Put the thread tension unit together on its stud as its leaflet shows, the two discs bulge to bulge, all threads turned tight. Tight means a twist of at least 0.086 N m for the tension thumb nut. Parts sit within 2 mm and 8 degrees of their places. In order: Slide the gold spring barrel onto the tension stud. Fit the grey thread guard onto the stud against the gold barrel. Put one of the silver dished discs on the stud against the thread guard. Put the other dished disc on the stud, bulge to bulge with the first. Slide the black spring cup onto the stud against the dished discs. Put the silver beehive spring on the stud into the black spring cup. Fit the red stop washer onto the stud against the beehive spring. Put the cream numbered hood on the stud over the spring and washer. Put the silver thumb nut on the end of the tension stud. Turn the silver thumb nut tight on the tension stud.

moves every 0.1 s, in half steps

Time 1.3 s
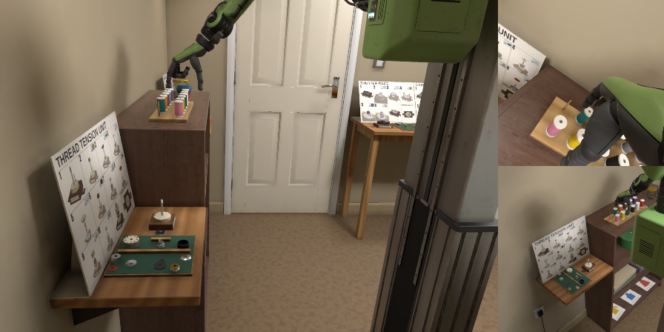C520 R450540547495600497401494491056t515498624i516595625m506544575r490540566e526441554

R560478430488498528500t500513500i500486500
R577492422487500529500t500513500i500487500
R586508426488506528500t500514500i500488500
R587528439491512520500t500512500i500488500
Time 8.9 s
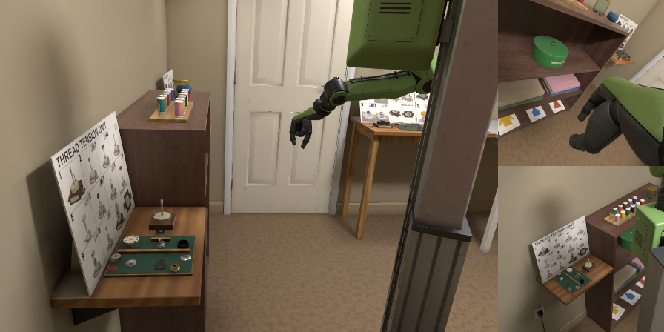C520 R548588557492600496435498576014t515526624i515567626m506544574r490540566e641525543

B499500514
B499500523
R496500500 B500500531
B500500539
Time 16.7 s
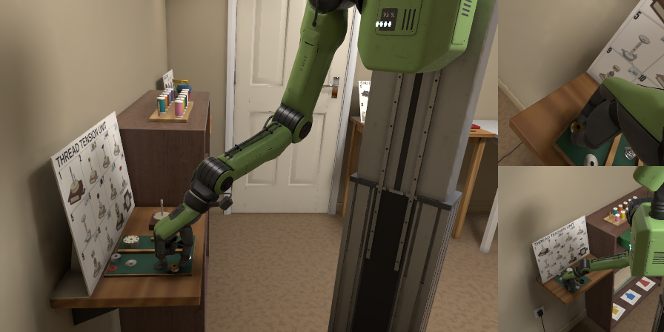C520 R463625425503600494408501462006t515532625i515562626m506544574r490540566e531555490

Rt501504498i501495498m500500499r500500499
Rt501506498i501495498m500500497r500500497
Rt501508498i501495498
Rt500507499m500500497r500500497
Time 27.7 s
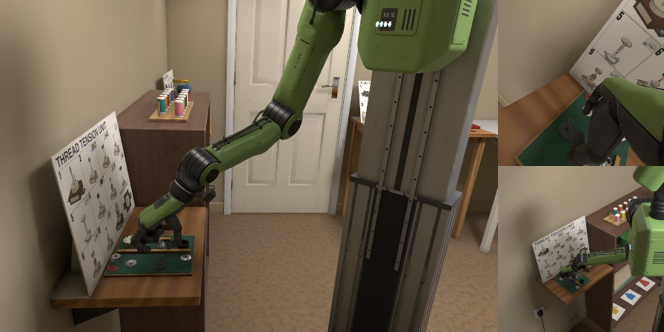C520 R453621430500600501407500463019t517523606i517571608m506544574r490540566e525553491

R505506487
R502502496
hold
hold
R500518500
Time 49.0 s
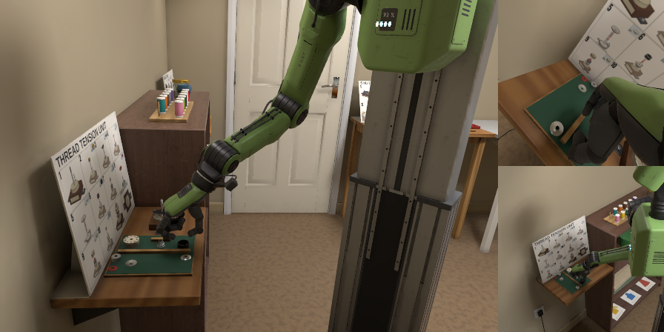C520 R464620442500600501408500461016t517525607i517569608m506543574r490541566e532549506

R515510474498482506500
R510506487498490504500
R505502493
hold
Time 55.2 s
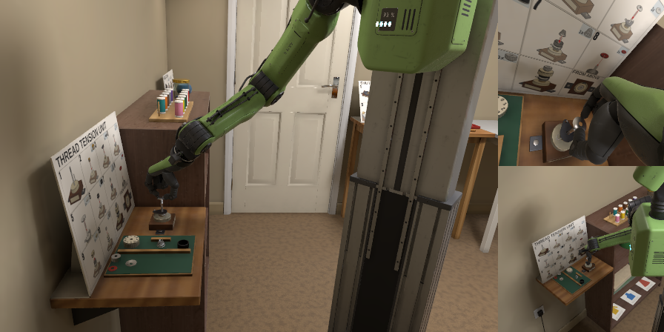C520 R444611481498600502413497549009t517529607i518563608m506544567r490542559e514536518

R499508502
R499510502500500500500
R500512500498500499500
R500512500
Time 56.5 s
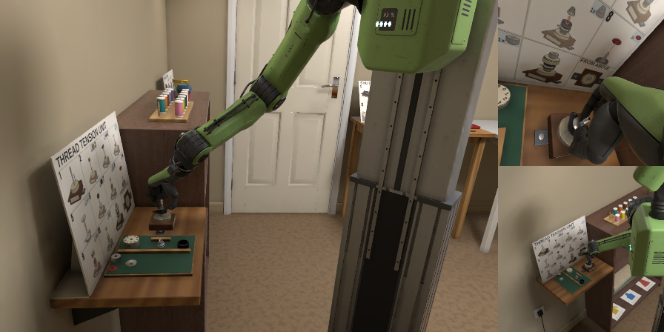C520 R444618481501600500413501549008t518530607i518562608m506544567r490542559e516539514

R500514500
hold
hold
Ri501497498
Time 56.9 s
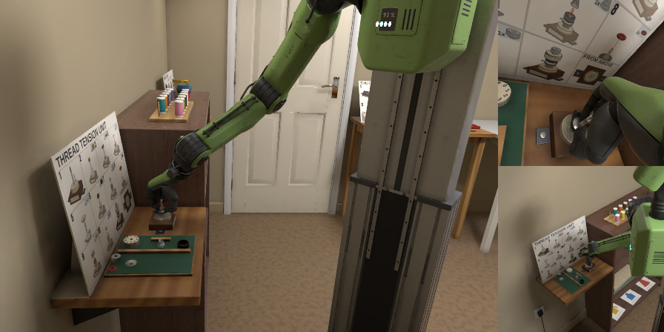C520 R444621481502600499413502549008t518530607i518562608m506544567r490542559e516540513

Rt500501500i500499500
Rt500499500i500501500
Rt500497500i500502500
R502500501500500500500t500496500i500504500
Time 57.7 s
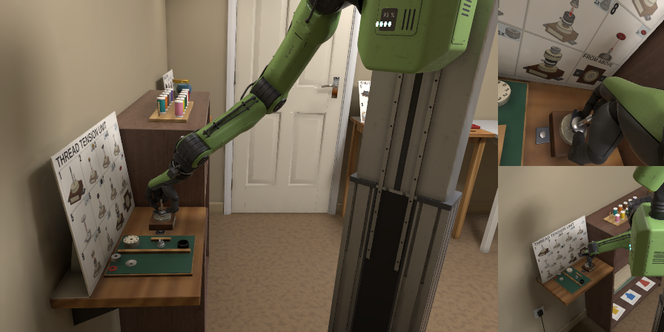C520 R444621481502600499413502549017t517524607i517569608m506544570r490541562e516540513

Ri500500499
hold
Rm500500501r500500501
hold
R501496498
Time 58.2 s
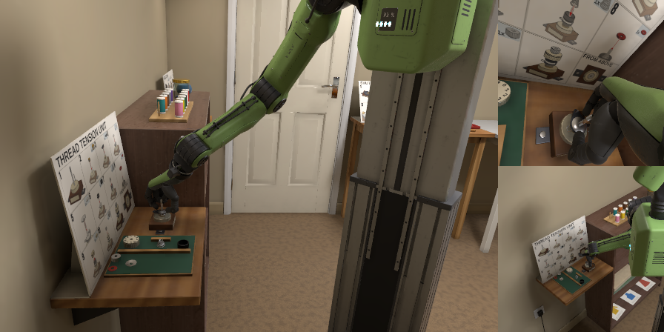C520 R444621481502600499413502549017t517524606i517569607m506544574r490541566e516540513

R501476498501500503500
R500456500502500505500
R501444498504500506500
R501444494504500506500
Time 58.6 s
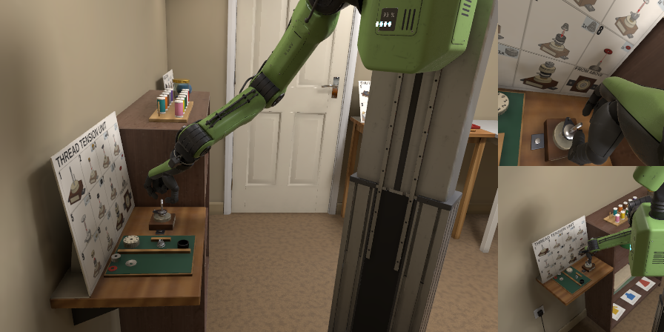C520 R444613481499600501413499549017t517524606i517569607m506544574r490541566e515537517

R499458478503490503500
R495476456500478500500
R492494442499470497500
R491506433497466497500
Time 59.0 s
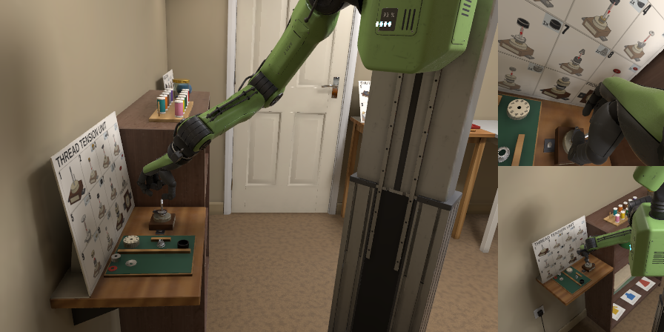C520 R442607471498600501406498534017t517524606i517569607m506544574r490541566e514536517

R490514426497464497500
R489518424497464497500
R491524420499466497500
R490528417498466499500
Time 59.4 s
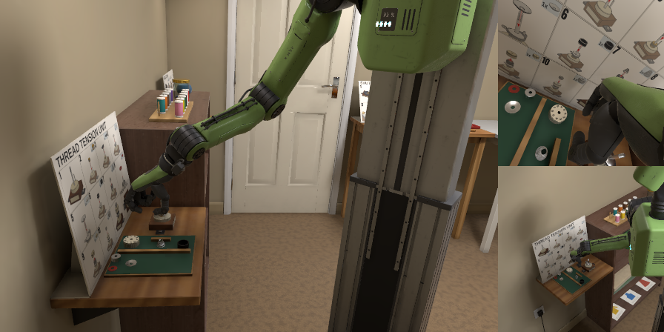C520 R440612455500600500400500509017t517524606i517569607m506544574r490541566e515543507

R490530417500464500500
R490530417499464502500
R490530417501466503500
R492528423503468503500
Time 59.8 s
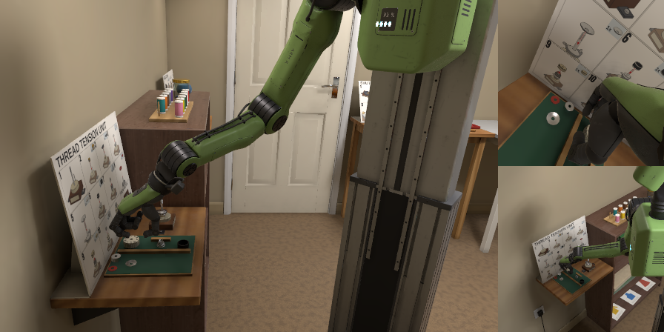C520 R438618437499600501402500483017t517524606i517569607m506544574r490541566e515550492

R494520439503474503500
R496514459501482503500
R498506480
hold
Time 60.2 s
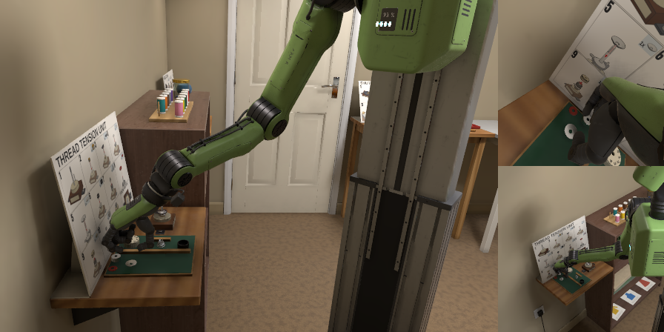C520 R437621429498600502404498472017t517524606i517569607m506544574r490541566e514551483

R500500500
R500500500500500500500
R500500500
R500502500
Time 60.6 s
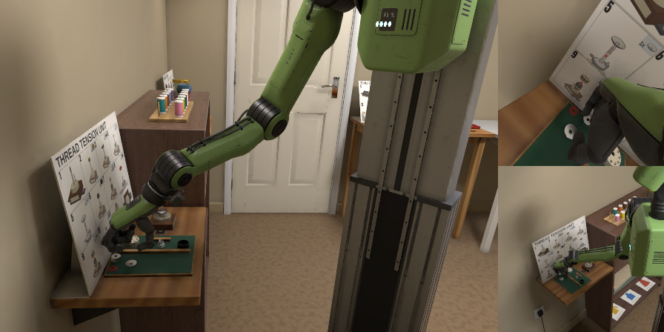C520 R437621429498600502404498472017t517524606i517569607m506544574r490541566e514551483

R499516502
R499530502498500499500
R499532502
R499528502
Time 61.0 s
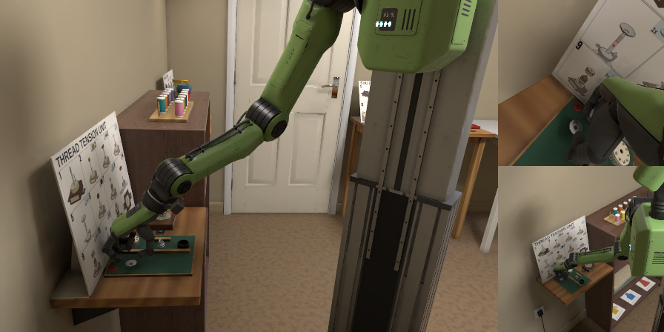C520 R436627430498600501404499472017t517524606i517569607m506544574r490541566e514552481

R500522500501500498500
R500518500
R500510500500500500500
hold
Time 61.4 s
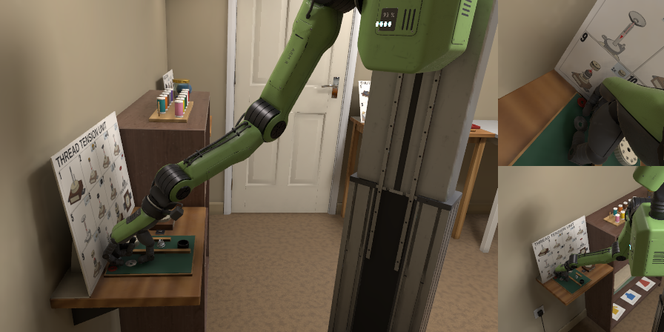C520 R436630430499600501404499472017t517524606i517569607m506544574r490541566e513552478

hold
Rt501504500i501496501
Rt501505500
Ri500495500
R502502501t500503500i500495500
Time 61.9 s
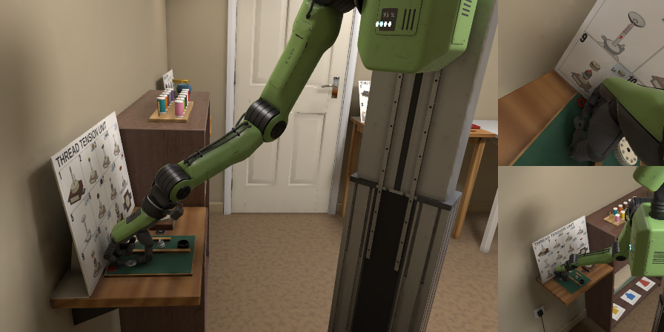C520 R436630430499600501404499472011t518529606i518565608m506544574r490541566e513552479

Ri500495500
Rt499498499i500499499
Rt500500499i501497498m500500499r500500499
Rt500502499m500500497r500500497
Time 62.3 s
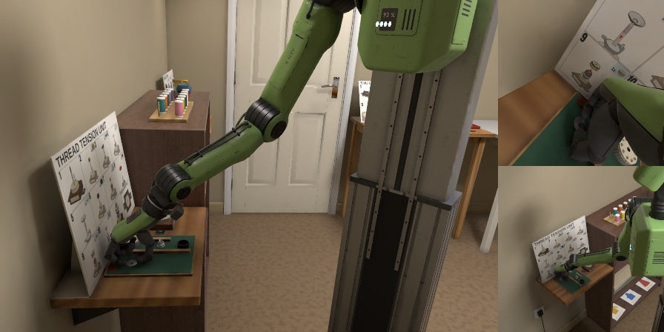C520 R436630430499600501404499472010t517528606i518563607m506544574r490541566e513552479

Rt501503499i501497499
Rt501503499m500500497r500500497
Ri500496499m500500497r500500497
R498494499m500500497
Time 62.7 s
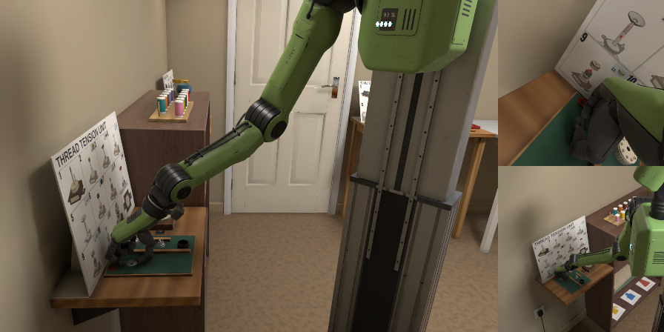C520 R437630430499600501404499472009t518530606i518563607m506544570r490541562e513552479

R498488499m500500497r500501498
R498482499
R500480500t500503499i501494498m500500498r500501498
R500478500499500502500
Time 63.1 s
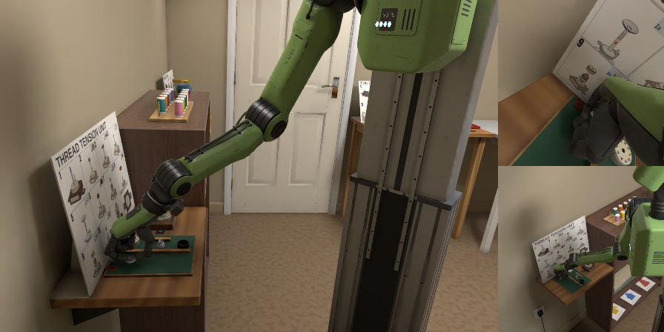C520 R436627430499600501404499472008t518530606i518563608m507544567r490542559e514551480

R500478500t499504498i501494497m500501497r500501498
R500486500502500501500
Rm500501498r500501498
R501500498500500500500
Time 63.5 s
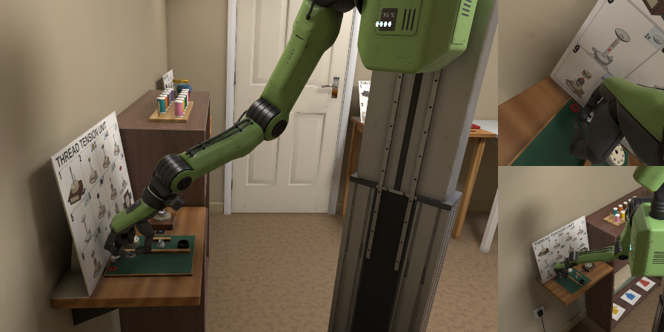C520 R436624430498600502404499472009t518530607i518563608m507545564r490543557e514551482

hold
R501498503
R502488520498508499500
R505476544496516498500
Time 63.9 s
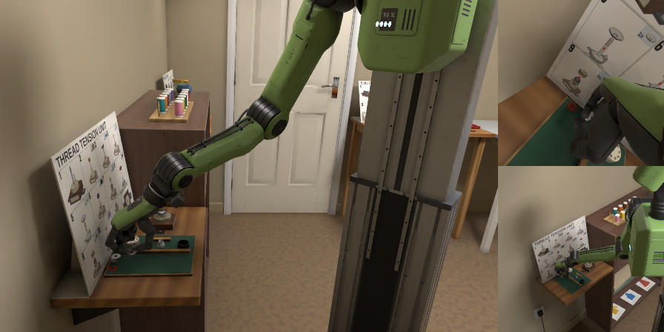C520 R437622433498600501403498476009t518530607i518563608m507545563r490543556e514551484

R509466565496524498500
R511460576496528498500
R512458579498530499500
R510458578500530500500
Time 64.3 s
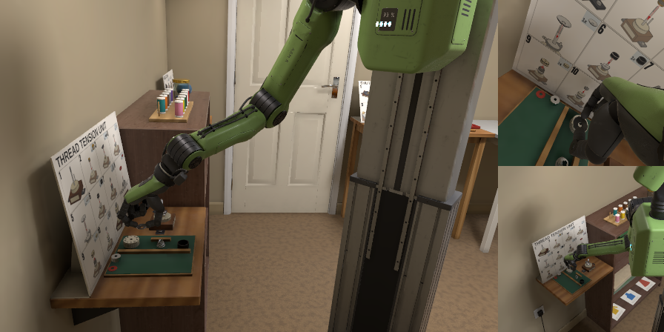C520 R439614449498600499400498496009t518530607i518563608m507545563r490543556e515547499

R510460578502532501500
R511468576502532501500
R511480572502532501500
R510488569503534499500
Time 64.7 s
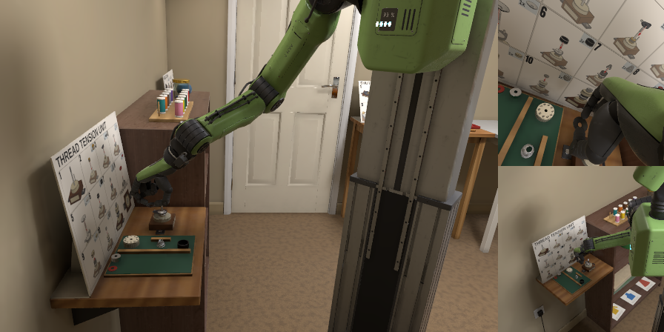C520 R441608465498600500402498520009t518530607i518563608m507545563r490543556e514540513

R509494565503534499500
R508498558502534501500
R507502555502532501500
R507504549502528501500
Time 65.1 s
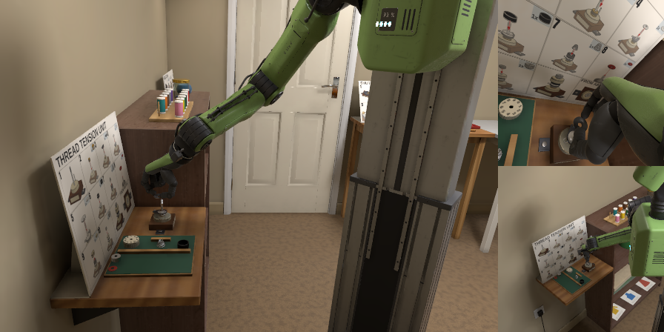C520 R443608477497600502410497543009t518530607i518563608m507545563r490543556e514535518

R505512535502518501500
R501518518501510498500
R500514504
R500504500
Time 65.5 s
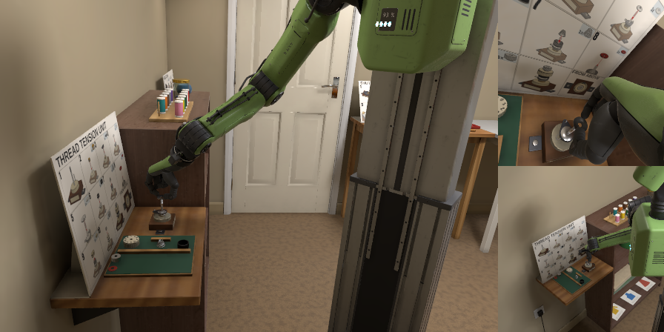C520 R444610481498600502413497549009t518530607i518563608m507545563r490543556e514536518

hold
hold
R500502500
R498506499
R499510497498500499500
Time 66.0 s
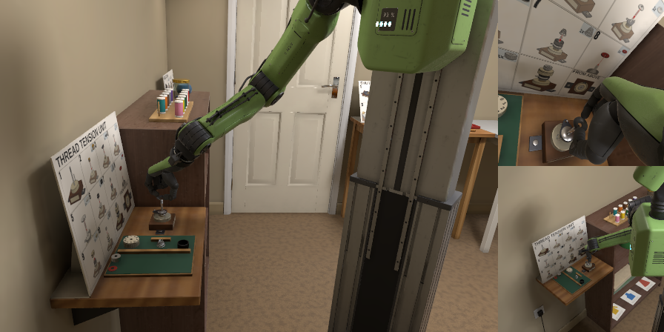C520 R443611481498600502413498549009t518530607i518563608m507545563r490543556e514536518

R501510498
R500510500
R500508500
R500506500500500500500
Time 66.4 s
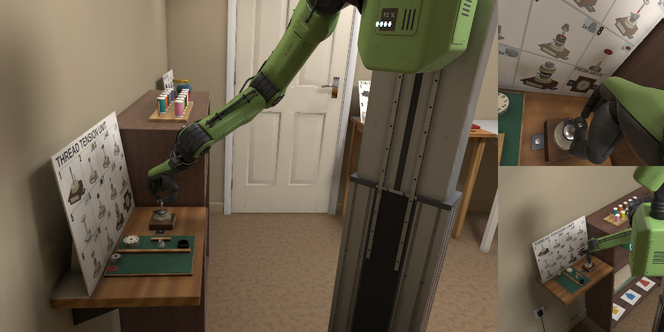C520 R444613481499600501413499549009t518530607i518563608m507545563r490543556e515537517

hold
hold
hold
R500516500499500497500
R500530500
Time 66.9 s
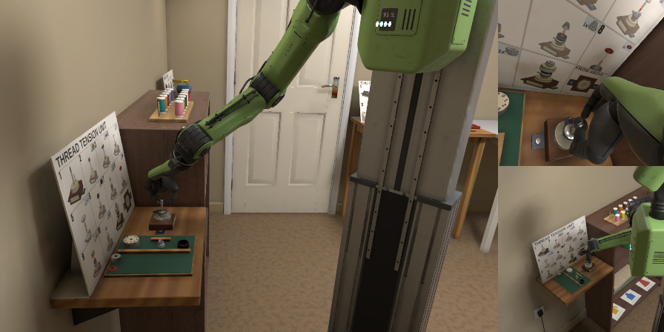C520 R443614481499600501413499549009t518530607i518563608m507545563r490543556e515538516

R500532500497500497500
R500524500
R500512500
R500504500500500500500
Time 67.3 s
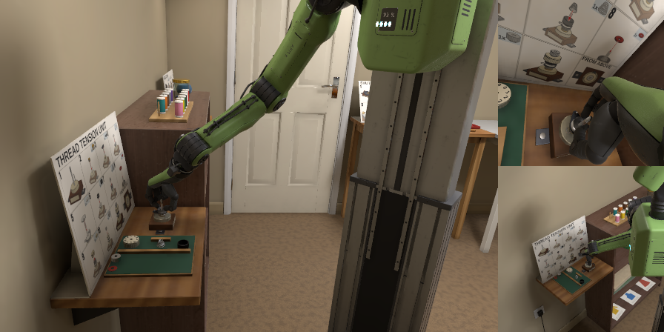C520 R444620481502600499413502549009t518530607i518563608m507545563r490543556e516540514

hold
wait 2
Rt501504498i501494498m500500499
Rt501501504i499501507m500500501
Rt500487515i497519517m500499504r500499502
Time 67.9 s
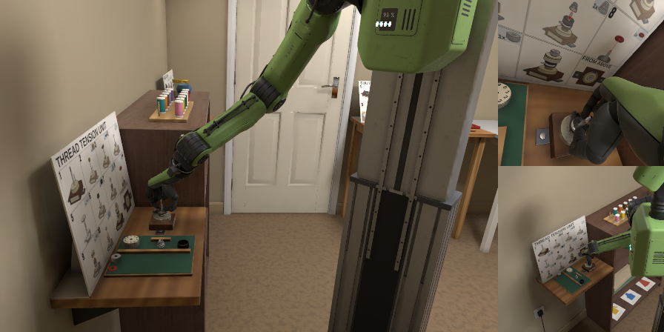C520 R443620481502600499413502549009t518530607i518562610m507545563r490543556e516540514

Rt495469518i495537516m500498507r500499505
Rt494465511i499536508m500499508r500500506
Rt499475502m500500507r500499506
Rt501486498i502508498r500499505
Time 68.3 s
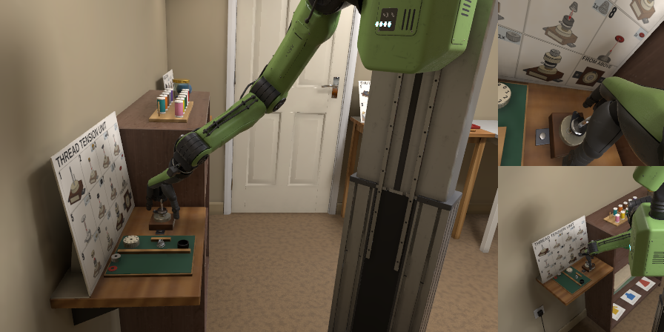C520 R443620481502600499413502549058t513498625i514599626m507543571r490542562e516540514

Rt502492499r500498504
Rt500496499r500499502
hold
hold
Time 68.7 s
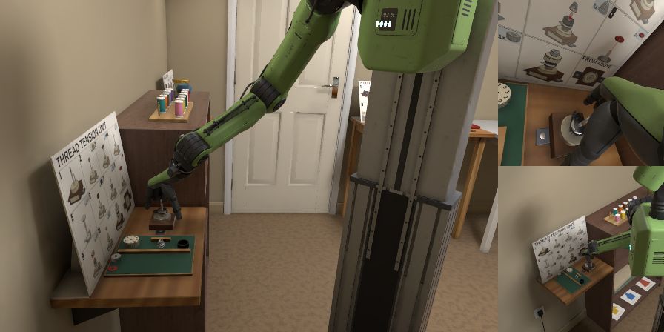C520 R444620481502600499413502549071t515488623i515605624m507544574r490540566e516540514

hold
hold
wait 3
R501478498501500503500t500512501i500494501
R501454498505500504500t500517501i500488501
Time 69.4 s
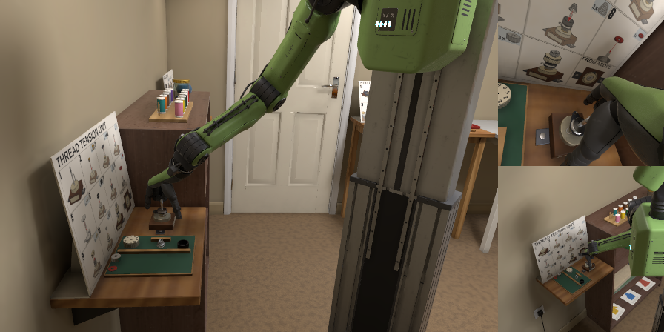C520 R444618481501600499413501549068t515491624i515603624m507544574r490540566e516539515

R503442499506502507500t500515501i500487501
R503440499506500507500t500513500i500487500
R504444495506496507500t500514500i500487500
R508452486505490504500t500514500i500488500
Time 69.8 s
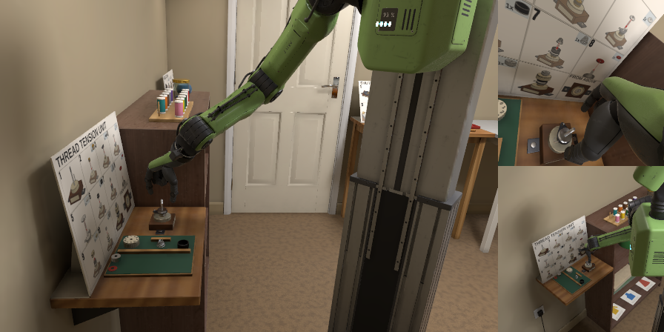C520 R444606480496600504413495548039t515511624i515585625m507544574r490540566e513533520

R514472478503480499500t500511500i500488500
R518490468502470496500t500502500i500496500
R521502466502464494500t501510498i501488498m500500498r500500498
R523506462501464494500t500502500i500496500m499500500r499500500
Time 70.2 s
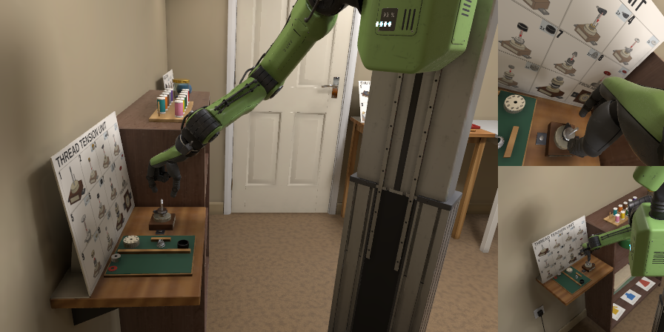C520 R447602475497600505405496530023t515521624i516574625m507544574r490540566e514532523

R525510463500464496500t500508499i500490499m500500499r500500499
R525514461500464496500t499497501i499502501m500500501r500500501
R527518457500464496500m500500501
R528524453497466497500
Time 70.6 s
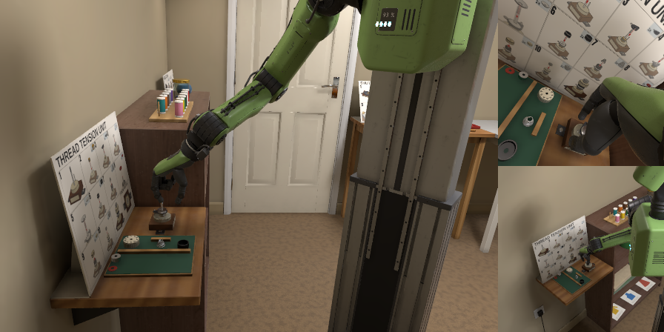C520 R452605466499600505400499504019t515523624i515570625m506544574r490540566e518534522

R531530452497466497500
R532534451496464498500
R533536447496464500500
R535536449496468500500
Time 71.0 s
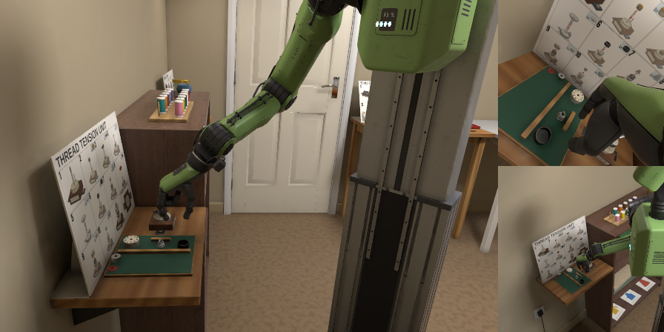C520 R459612456500600502402500478021t515522624i515572625m506544574r490540566e525541518

R528528460497476501500
R518518473497484501500
R510510487497492501500
hold
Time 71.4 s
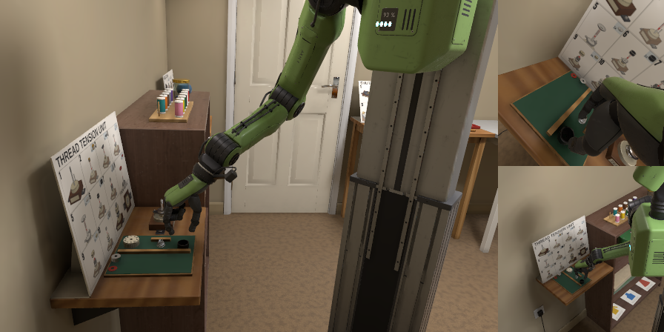C520 R463616449499600500406499465021t515522624i515572625m506544574r490540566e529544514

hold
hold
R503516499
R503530499501498498500
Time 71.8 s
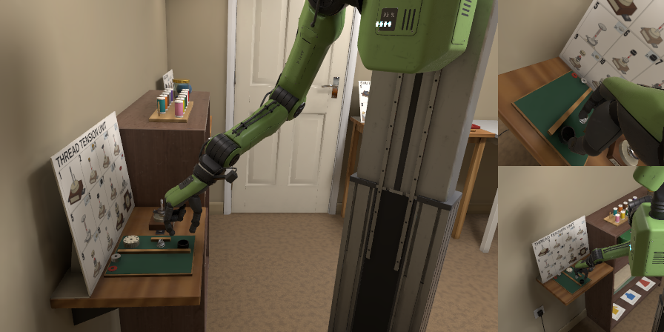C520 R463617449499600500406499465021t515522624i515572625m506544574r490540566e530545513

R503532499
R501524498
R500520500498500499500
R500518500
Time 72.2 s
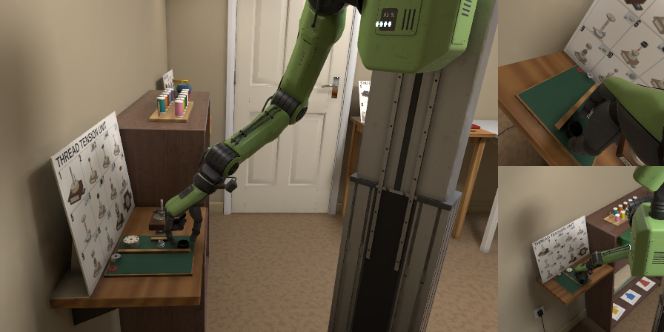C520 R463623449500600500407500464021t515522624i515572625m506544574r490540566e531547510

R500512500
R500504500
hold
hold
Rt500506500i500495500
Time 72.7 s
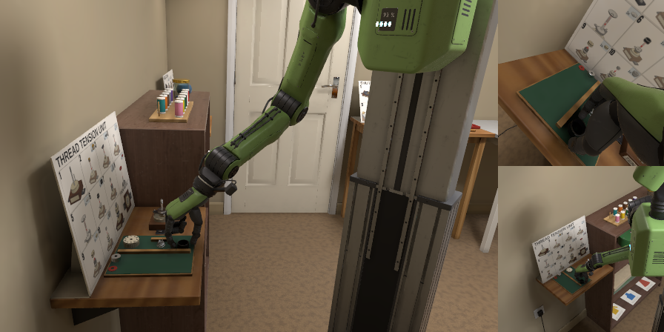C520 R463625449500600500407500464021t515522624i515572625m506544574r490540566e531547510

hold
Rt500506500i500495500
Rt500505500i500495500
Rt500503499i500496499
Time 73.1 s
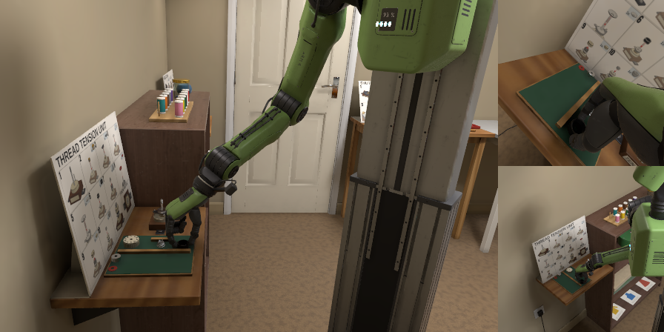C520 R463625449500600500407500464014t515527625i515568626m506544574r490540566e531547510

Rt501507498i501492498m500500498r500500498
Rt501511497i502488497m500500497r500500497
Rm500500497
Rt501512497i501488497m500500497r500500497
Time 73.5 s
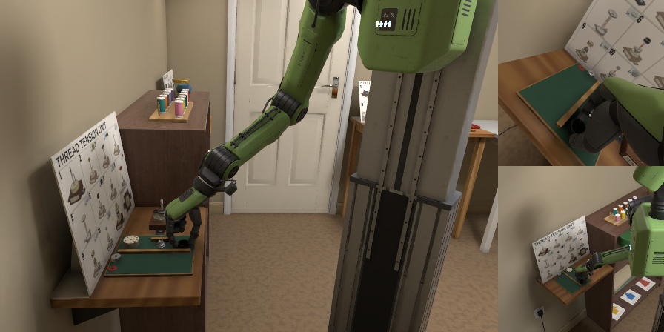C520 R463625449500600500407500464013t515527624i516566625m506544571r490540563e531547510

Ri501489497m500500497r500500497
R500496500m500500497
R500488500m500500497r500500497
R500478500
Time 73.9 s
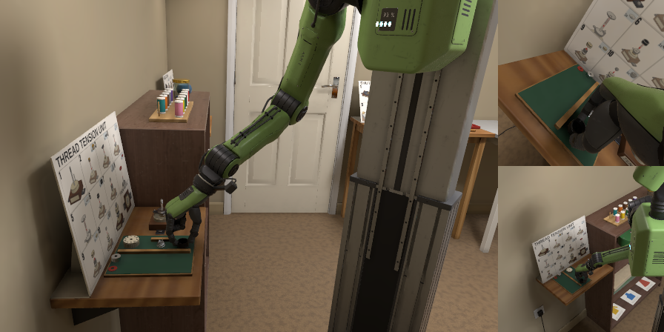C520 R463623449500600500406500465012t515528624i515566625m506544567r490540559e531547510

R501470498502500501500m500500497r500501497
R503474499
R500486500m500500497r500501498
R500496500
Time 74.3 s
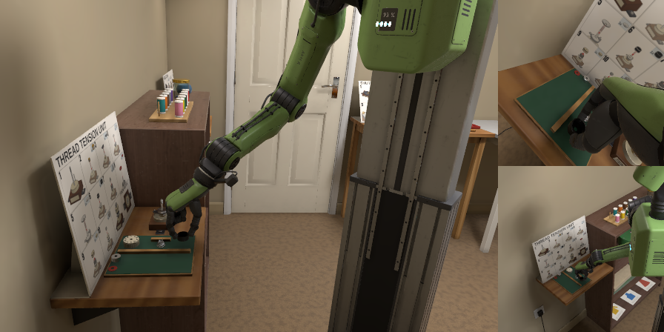C520 R463619449499600501406499465012t515528624i515566625m506544564r490542557e530545513

hold
Rm500501499r500502499
R496494505500504500500
R489482515501512498500
R481470529501522498500
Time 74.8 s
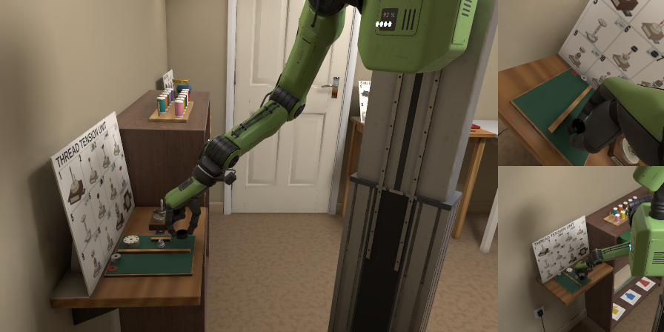C520 R462617451500600501405500468013t515528624i515566625m506545563r490544556e529544514

R475460539503530499500
R471456542504532500500
R471454542504534500500
R473460538504534502500
